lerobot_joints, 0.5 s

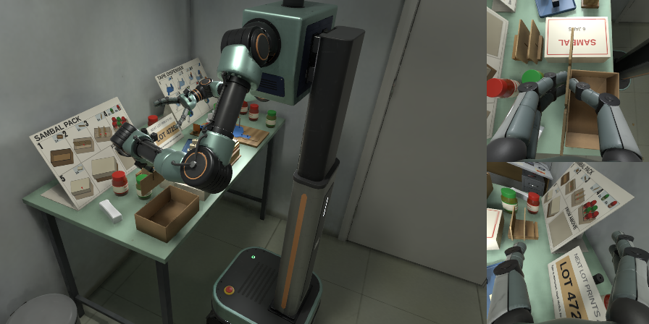R joints 23 3 59 74 -70 -28, 609 -59 187, 32 88 -34, 89 -16 42, 126, tips 0 -75 146, 12 74 147, -12 74 147. L joints -16 43 108 75 -77 12, 368 274 166, 8 -57 -82, -100 -8 -4, 0, tips 0 8 144, 12 -7 146, -12 -7 146. Torso joints 836. Base. Camera -348 1011 847, 39 -75 -54, -87 -49 6
{"right_j1.pos": 23.2, "right_j2.pos": 3.2, "right_j3.pos": 58.7, "right_j4.pos": 74.4, "right_j5.pos": -69.8, "right_j6.pos": -28.5, "right_grip.pos": 100, "right_thumb_x.pos": 0.0, "right_thumb_y.pos": -74.9, "right_thumb_z.pos": 145.6, "right_index_x.pos": 11.5, "right_index_y.pos": 73.6, "right_index_z.pos": 146.7, "right_middle_x.pos": -11.5, "right_middle_y.pos": 73.6, "right_middle_z.pos": 146.7, "left_j1.pos": -15.6, "left_j2.pos": 42.8, "left_j3.pos": 108.5, "left_j4.pos": 74.6, "left_j5.pos": -76.6, "left_j6.pos": 11.8, "left_grip.pos": 0, "left_thumb_x.pos": 0.0, "left_thumb_y.pos": 7.9, "left_thumb_z.pos": 144.1, "left_index_x.pos": 11.5, "left_index_y.pos": -6.7, "left_index_z.pos": 145.9, "left_middle_x.pos": -11.5, "left_middle_y.pos": -6.7, "left_middle_z.pos": 145.9, "t1.pos": 835.9, "forward.pos": 0.0, "left.pos": 0.0, "turn_left.pos": 0.0}

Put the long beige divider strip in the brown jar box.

{"right_j1.pos": 23.2, "right_j2.pos": 3.1, "right_j3.pos": 58.6, "right_j4.pos": 74.4, "right_j5.pos": -69.8, "right_j6.pos": -28.5, "right_grip.pos": 100, "right_thumb_x.pos": 0.0, "right_thumb_y.pos": -74.9, "right_thumb_z.pos": 145.6, "right_index_x.pos": 11.5, "right_index_y.pos": 73.6, "right_index_z.pos": 146.8, "right_middle_x.pos": -11.5, "right_middle_y.pos": 73.6, "right_middle_z.pos": 146.8, "left_j1.pos": -35.6, "left_j2.pos": 62.2, "left_j3.pos": 110.3, "left_j4.pos": 91.2, "left_j5.pos": -54.0, "left_j6.pos": 3.0, "left_grip.pos": 0, "left_thumb_x.pos": 0.0, "left_thumb_y.pos": -11.8, "left_thumb_z.pos": 133.4, "left_index_x.pos": 11.5, "left_index_y.pos": 10.2, "left_index_z.pos": 138.1, "left_middle_x.pos": -11.5, "left_middle_y.pos": 10.2, "left_middle_z.pos": 138.1, "t1.pos": 835.8, "forward.pos": 0.0, "left.pos": 0.0, "turn_left.pos": 0.0}
